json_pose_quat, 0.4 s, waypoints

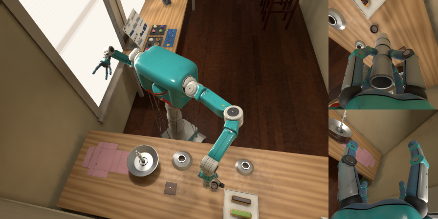R 272 -423 447, 85 51 -18, 51 -86 -2, 126, tips 0 -73 123, 72 0 123, 0 72 123, -72 0 123. L 395 623 340, 0 -1 -100, 81 58 -1, 35, tips 0 23 122, 26 0 122, 0 -25 122, -23 0 122. Base. Camera 662 758 1456, -34 -46 -82, -65 74 -15
{"right": {"position": [0.272, -0.423, 0.447], "rotation": [0.177, -0.741, -0.197, -0.617], "gripper": 0.126, "thumb": [0.000, -0.073, 0.123], "index": [0.072, 0.000, 0.123], "middle": [0.000, 0.072, 0.123], "ring": [-0.072, 0.000, 0.123]}, "left": {"position": [0.395, 0.623, 0.340], "rotation": [0.000, -0.456, -0.890, 0.003], "gripper": 0.035, "thumb": [0.000, 0.023, 0.122], "index": [0.026, 0.000, 0.122], "middle": [0.000, -0.025, 0.122], "ring": [-0.023, 0.000, 0.122]}, "base": [0.000, 0.000, 0.000]}

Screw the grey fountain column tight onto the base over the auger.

{"right": {"position": [0.271, -0.424, 0.447], "rotation": [0.177, -0.740, -0.197, -0.618]}, "left": {"position": [0.431, 0.500, 0.398], "rotation": [0.000, -0.303, -0.953, 0.001], "gripper": 0.020, "thumb": [0.001, 0.001, 0.111], "index": [-0.015, -0.006, 0.090], "middle": [0.005, 0.017, 0.089], "ring": [0.010, -0.007, 0.101]}, "base": [-0.001, 0.000, 0.000]}
